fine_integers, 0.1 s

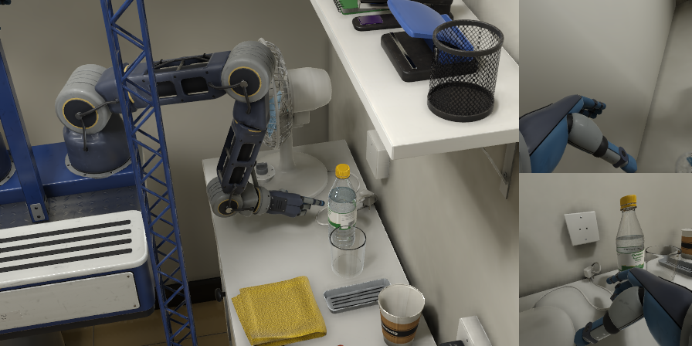R 149 -586 63, 63 -56 -54, -65 -76 4, 60, tips 12 -10 103, 13 88 104, 5 37 63, -8 34 56. L 543 65 452, -19 -97 -15, -89 24 -40, 81, tips 13 10 103, 18 -89 104, 3 -89 105, -11 -90 102. Camera -1268 -312 1255, 79 -10 -61, -16 -98 -6
14940,-58589,6276,23322,-8249,12591,6002,1249,-1009,10307,1304,8832,10364,521,3674,6267,-830,3403,5603,54318,6470,45150,8806,-16919,12852,8060,1259,1026,10333,1776,-8897,10428,332,-8946,10526,-1057,-9014,10208

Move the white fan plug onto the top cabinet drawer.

15832,-59761,6170,23253,-8193,13463,5397,1249,-509,10507,1204,8333,10564,530,3631,6320,-808,3414,5620,54319,6470,45151,8800,-16920,12855,8060,1259,1026,10333,1776,-8897,10428,332,-8946,10526,-1057,-9014,10208
